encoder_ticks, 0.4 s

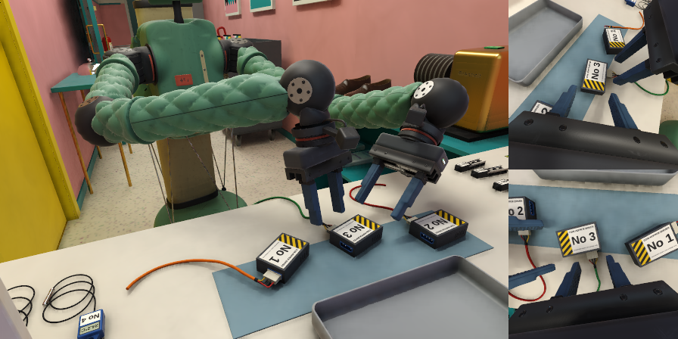R joints 82 19 -69 61 -114 89 -149, 1062 -106 44, 26 3 -97, 12 -99 0, 47. L joints 73 0 -25 37 66 -87 116, 1102 -26 51, 8 -70 -71, -99 -11 0, 60. Torso joints 430. Camera 1402 -429 343, -80 43 -42, 50 86 -5
2983,2267,1265,2740,751,3059,348,47,2883,2053,1767,2467,2801,1053,3372,60,430

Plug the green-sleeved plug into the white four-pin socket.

2984,2266,1263,2739,750,3061,350,28,2888,2042,1766,2454,2796,1062,3371,60,430
